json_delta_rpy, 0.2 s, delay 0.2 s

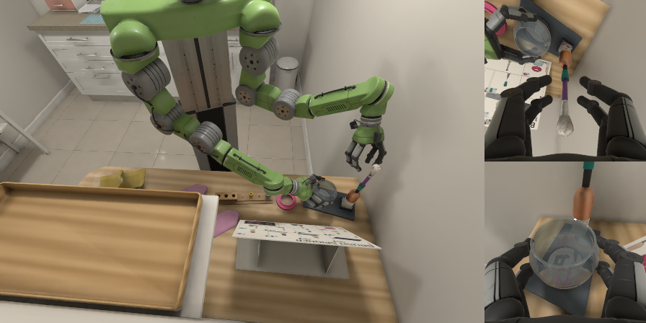R 483 352 874, 21 87 -45, 97 -24 0, 92, tips 18 -55 147, 18 52 147, -18 46 147, -18 -49 147. L 499 449 1059, 43 -4 -90, 11 99 1, 42, tips 18 29 146, 18 -29 147, -18 -29 147, -18 29 147. Base. Camera 795 -89 1706, -57 16 -81, 31 95 -3

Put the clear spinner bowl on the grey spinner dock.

{"right": {"position": {"x": 0.3, "y": 0.5, "z": -5.0}, "grip": 0.60, "thumb": {"thumb_x": 0.1, "thumb_y": 1.2, "thumb_z": -1.0}, "index": {"index_x": 0.0, "index_y": -2.1, "index_z": -1.0}, "middle": {"middle_x": 0.0, "middle_y": -0.4, "middle_z": -0.1}, "ring": {"ring_x": 0.0, "ring_y": 0.2, "ring_z": -1.0}}, "left": {"grip": 0.34}}
